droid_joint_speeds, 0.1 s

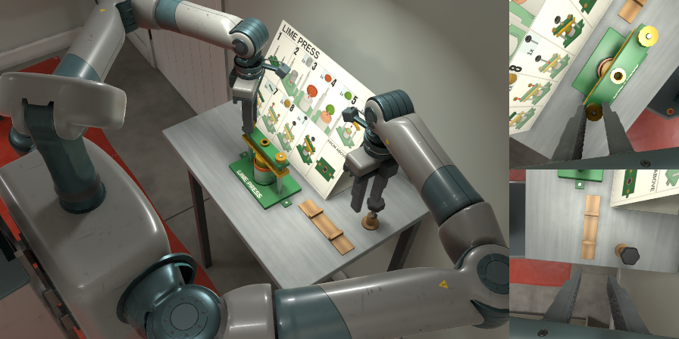R joints 94 36 -85 108 -84 96 -9, 569 -155 188, 0 0 -100, 99 -15 0, 43. L joints 96 45 -91 115 95 -91 -164, 547 219 155, 0 0 -100, -80 -59 0, 26. Torso joints 661. Base. Camera -43 -534 1078, 41 51 -76, 77 -63 -1

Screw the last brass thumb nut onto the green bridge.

[0.00, 0.00, 0.00, 0.01, 0.00, 0.00, 0.01, 0.67, 0.00, 0.00, 0.00, 0.00, 0.00, 0.00, -0.01, 0.69, 0.000, 0.000, 0.000, 0.00]
